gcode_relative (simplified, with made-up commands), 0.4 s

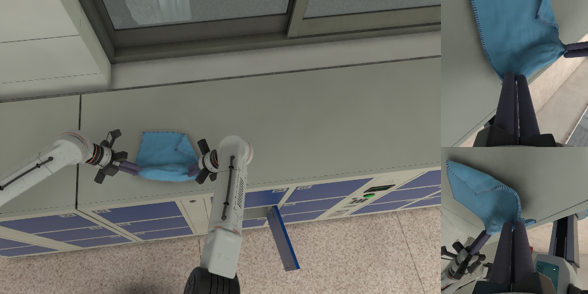R 688 -286 1058, -2 57 -82, 3 -82 -58, 9. L 685 -96 1057, 2 -57 -82, 3 -82 57, 9. Camera 343 -408 2153, 37 3 -93, 6 -100 0

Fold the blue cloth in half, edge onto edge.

T1 G91 G1 X-20.4 Y3.8 Z52.3 A-0.1 B0.0 C2.1 S0.0
T2 G91 G1 X-29.6 Y0.4 Z49.8 A0.0 B0.1 C1.8 S4.1
